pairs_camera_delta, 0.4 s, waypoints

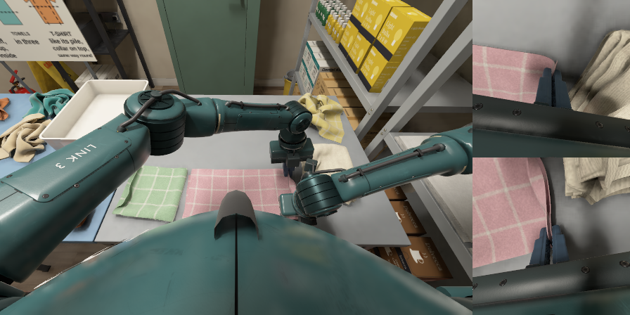R 167 144 524, 12 38 92, 99 -7 -10, 6. L 162 46 601, 12 67 73, 99 -8 -10, 2. Base. Head 0 53. Camera 1346, 0 -61 -79

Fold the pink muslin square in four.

R: position x=-10 y=-14 z=-18 rotation rx=-0.5 ry=+0.8 rz=-0.6 grip=-6 | L: position x=-11 y=-14 z=-17 rotation rx=-0.9 ry=+0.4 rz=-0.6 grip=-1 | base forward=+0 left=+0 turn_left=+0.0
